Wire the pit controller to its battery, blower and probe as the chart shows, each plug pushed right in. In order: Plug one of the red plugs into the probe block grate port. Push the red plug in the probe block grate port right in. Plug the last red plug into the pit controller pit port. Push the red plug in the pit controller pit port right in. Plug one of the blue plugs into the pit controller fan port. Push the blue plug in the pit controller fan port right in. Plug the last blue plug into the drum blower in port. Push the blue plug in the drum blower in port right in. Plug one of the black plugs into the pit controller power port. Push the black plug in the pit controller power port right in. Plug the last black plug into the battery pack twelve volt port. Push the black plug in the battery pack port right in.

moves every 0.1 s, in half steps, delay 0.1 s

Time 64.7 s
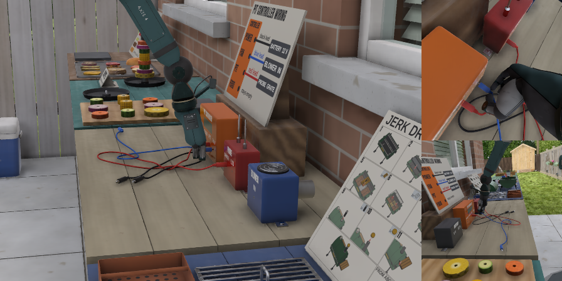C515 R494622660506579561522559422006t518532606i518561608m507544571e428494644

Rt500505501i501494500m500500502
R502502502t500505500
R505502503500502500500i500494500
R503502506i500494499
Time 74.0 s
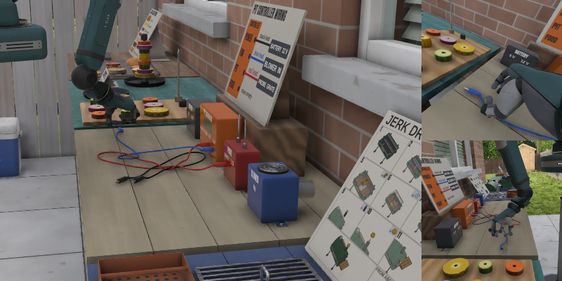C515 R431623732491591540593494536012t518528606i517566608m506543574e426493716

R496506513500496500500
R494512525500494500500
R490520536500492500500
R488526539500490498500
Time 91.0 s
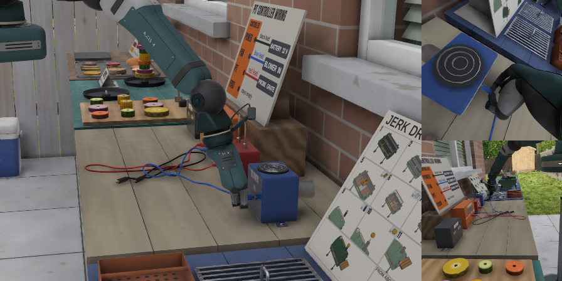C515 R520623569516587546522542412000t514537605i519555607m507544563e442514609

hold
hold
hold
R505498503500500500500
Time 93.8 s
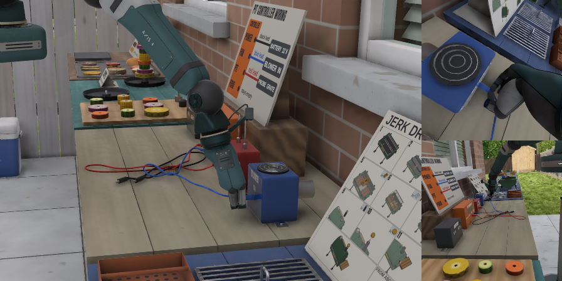C515 R519623569516588546522542412000t518538605i519553607m506543571e441512608

R519496507500498500500m500500497
R518496509i504482488m500500497
Rm500500497
Ri504481487m500500497
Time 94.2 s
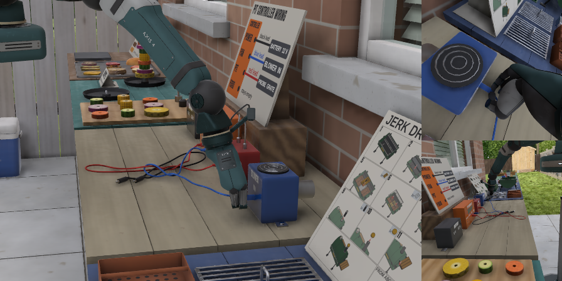C515 R519623569516587546521543412000t516539604i519554608m506543567e442514609

R515494505
Rt504516491m500500498
R511496504t504510495i503487491m500500501
R507496503500498500500t502498500i500501497m500500504
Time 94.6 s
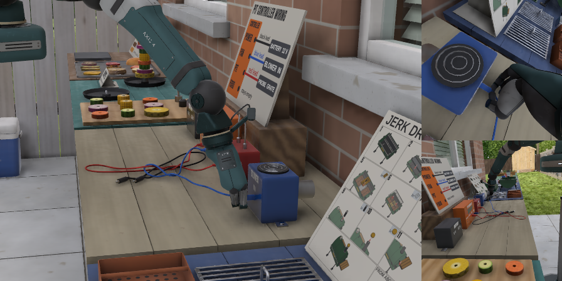C515 R519623569516587546521543412000t515540604i519554608m506543564e442514609

R502498502t502490502i499510499m500501508
R500500498i499511500m500500507
R498500498500498500500t501488503i499510501
R491500495500500500500t500495501m500500502
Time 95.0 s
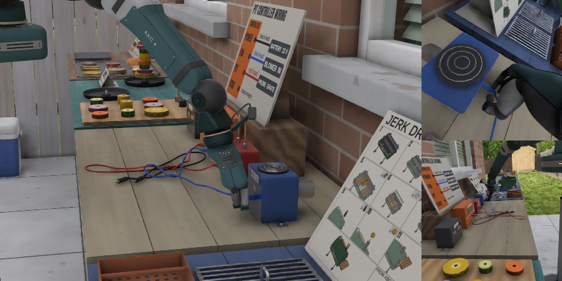C515 R520623570515587546522542412008t518531606i518565607m506543572e442513609

R488490490500502500500i500501500m500500502
R481480485
R464460482494492499500i500498500
R447444485487482498500
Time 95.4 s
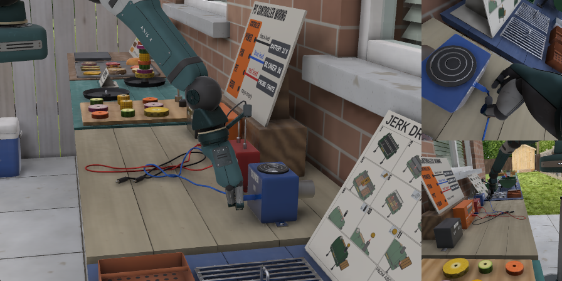C515 R516620567516588545521542412013t518527606i518567608m506543574e441510608

R436448503483474497500
R433466524481468497500
R434484540482466499500
R433496546482468501500
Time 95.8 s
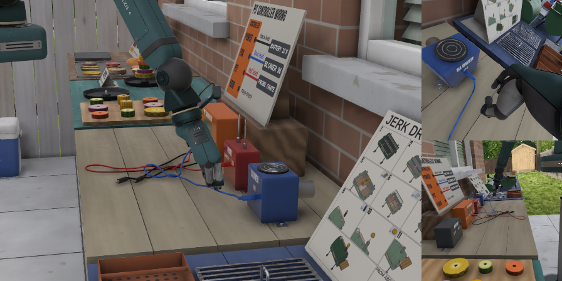C515 R502611569510593536540529413013t518527606i517566608m506543574e436489607

R432500551482468501500
R432500552482466501500
R432500553480468501500
R432502553480468501500
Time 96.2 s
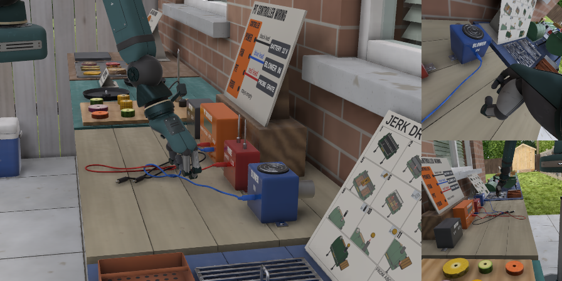C515 R487611579503597524561518422013t518527606i517566608m506543574e433478610

R434502552480468501500
R434502552480468501500
R434502552480470501500
R434502552478470502500
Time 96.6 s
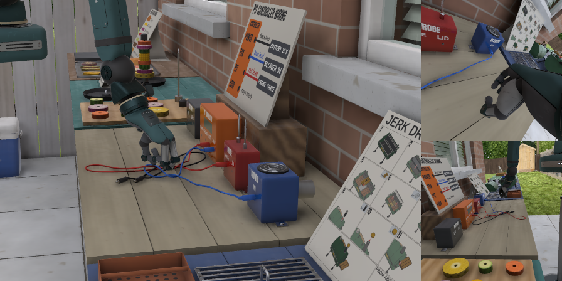C515 R472611589498600508577507437013t518527606i517566608m506543574e431472612

R434502552478470502500
R436502552478470502500
R436504552478470502500
R436508550476470502500
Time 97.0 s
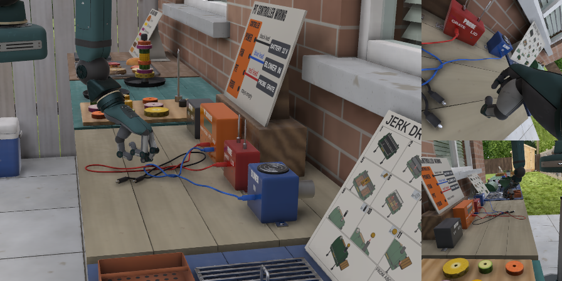C515 R458611600497600491590498456013t518527606i517566608m506543574e432471614

R435514548476470502500
R439520547478472502500
R450522539480476503500
R460520529484482503500
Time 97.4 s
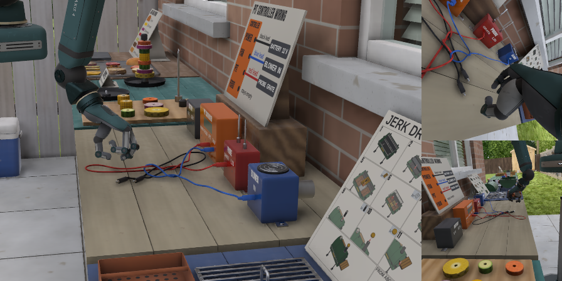C515 R445614609500596473597494477013t517527606i517566608m506543574e436478614

R475516519490488502500
R486510513494494501500
R493504507498496500500
R496502503498498500500
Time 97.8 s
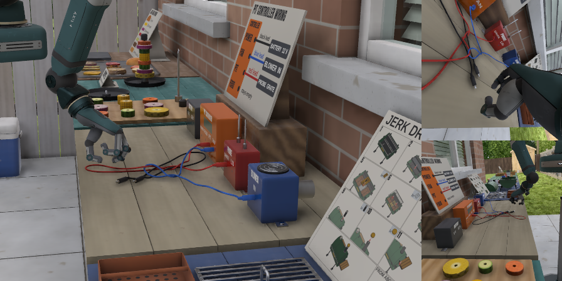C515 R440617613501594466599493485013t517527606i517566608m506543574e439486614

R498502500
hold
hold
R507508507500498500500
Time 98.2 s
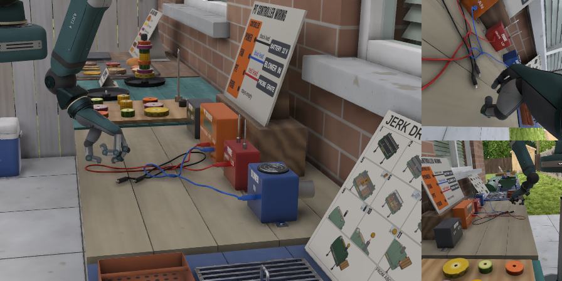C515 R440617613502594466599493486013t517527606i517566608m506543574e440487614

R516518511500494500500
R525528516500492500500
R530534519500490498500
R528536521500490498500
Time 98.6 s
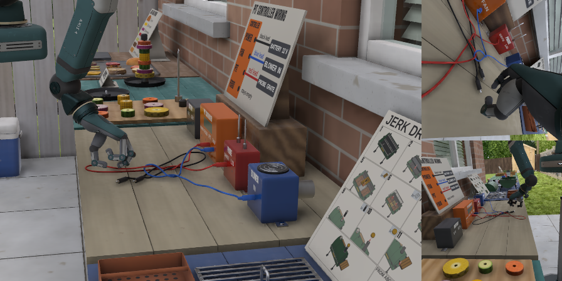C515 R444622615503594466599493491013t517527606i517566608m506543574e442490616

R523536518502492500500
R514530512
R507524507500498500500
R503518504
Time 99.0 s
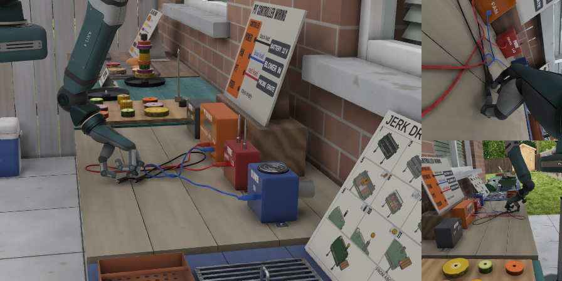C515 R448629618505594467600493495013t517527606i517566608m506543574e446497620

R500512502
hold
R500508500500500502500
hold
